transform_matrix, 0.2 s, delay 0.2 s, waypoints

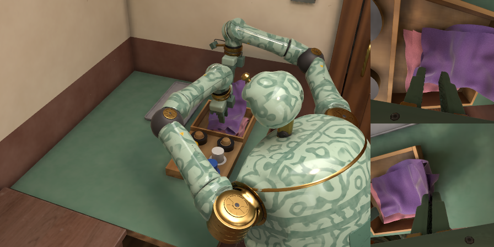R 629 -296 131, -2 9 -100, 38 -92 -9, 3. L 542 -162 83, 11 -27 -96, 37 -88 29, 22. Base. Camera -252 764 955, 59 -55 -59, -69 -72 -3
right matrix: 0.926 0.376 -0.025 0.629 0.377 -0.922 0.091 -0.296 0.012 -0.094 -0.996 0.131; gripper: 0.003
left matrix: 0.923 0.370 0.108 0.542 0.385 -0.883 -0.269 -0.162 -0.004 0.289 -0.957 0.083; gripper: 0.022
base: 0.000 0.000 0.000

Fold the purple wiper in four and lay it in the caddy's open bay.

right matrix: 0.981 0.194 0.009 0.614 0.194 -0.981 0.005 -0.268 0.010 -0.003 -1.000 0.131; gripper: 0.001
left matrix: 0.952 0.292 0.090 0.554 0.305 -0.930 -0.205 -0.091 0.024 0.223 -0.975 0.123
